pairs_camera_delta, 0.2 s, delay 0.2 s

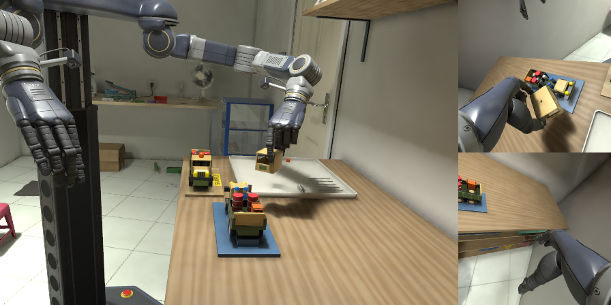R -280 24 545, -6 96 27, 80 21 -57, 96, tips 15 -12 123, 21 106 124, 4 106 125, -13 107 122, -28 104 102. L 121 5 854, -6 96 27, 49 -21 85, 35, tips 15 -12 124, 15 -81 125, 6 -45 62, -10 -43 56, -22 -41 51. Base. Camera 387, 6 -96 -27

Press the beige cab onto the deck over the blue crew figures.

R: position x=+0 y=+0 z=+0 | L: position x=-51 y=-4 z=-51 rotation rx=-2.1 ry=+32.5 rz=+9.1 grip=-15 thumb thumb_x=+2 thumb_y=-32 thumb_z=-7 index index_x=+4 index_y=+33 index_z=-8 middle middle_x=+0 middle_y=+0 middle_z=+0 ring ring_x=+0 ring_y=+0 ring_z=+0 little little_x=+1 little_y=+0 little_z=+1 | base forward=+0 left=+0 turn_left=+0.0
